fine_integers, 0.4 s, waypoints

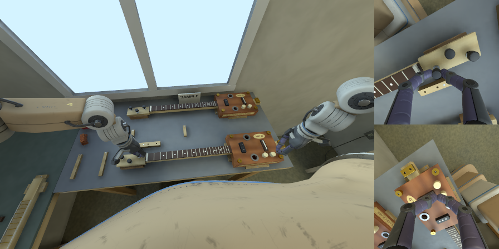R 183 -462 124, 0 0 -100, -75 66 0, 0, tips 0 -6 145, 0 8 146. L 333 158 69, 0 0 -100, 52 85 0, 13, tips 0 15 145, 0 -15 146. Base. Head -14 57. Camera 82 -20 644, 52 -13 -84, -25 -97 0
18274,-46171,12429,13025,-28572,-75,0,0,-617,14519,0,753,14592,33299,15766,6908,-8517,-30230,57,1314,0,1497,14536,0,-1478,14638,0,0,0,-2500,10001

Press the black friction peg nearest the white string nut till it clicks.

18291,-46168,12437,13028,-28574,-67,0,0,-425,14437,0,447,14526,33223,15839,7663,-8511,-30219,43,2182,0,2011,14578,0,-1987,14693,0,-3,3,-2489,9997
